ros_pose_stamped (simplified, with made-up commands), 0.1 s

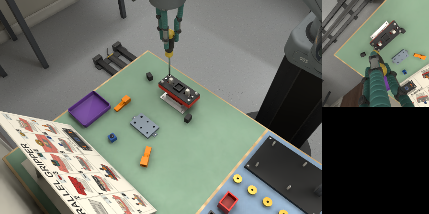R 363 -369 238, 0 0 -100, 1 100 0, 35. Base. Camera 840 80 809, -40 -41 -82, -69 73 -3
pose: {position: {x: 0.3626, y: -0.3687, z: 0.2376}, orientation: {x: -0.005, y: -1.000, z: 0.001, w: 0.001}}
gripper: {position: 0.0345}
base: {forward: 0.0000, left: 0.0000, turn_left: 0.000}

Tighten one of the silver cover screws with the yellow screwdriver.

pose: {position: {x: 0.3620, y: -0.3684, z: 0.2346}, orientation: {x: -0.207, y: -0.978, z: -0.003, w: 0.000}}
gripper: {position: 0.0221}
